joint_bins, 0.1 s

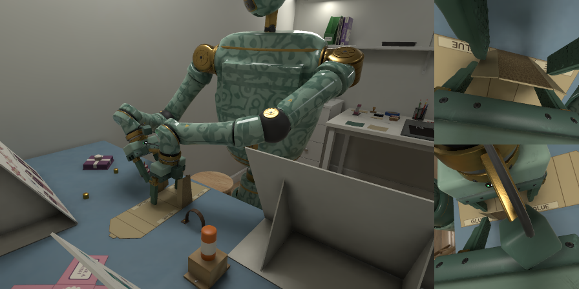R joints 16 32 -8 109 107 -118 -23, 408 -215 66, 2 57 -82, 100 -4 0, 62. L joints 68 -16 -90 58 89 -89 10, 412 -167 14, 0 -12 -99, -100 3 0, 100. Torso joints 322. Base. Camera 954 333 454, -81 -47 -34, -52 85 4

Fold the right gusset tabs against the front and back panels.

129 127 127 128 127 129 129 144 128 128 128 127 128 128 128 231 128 128 128 128
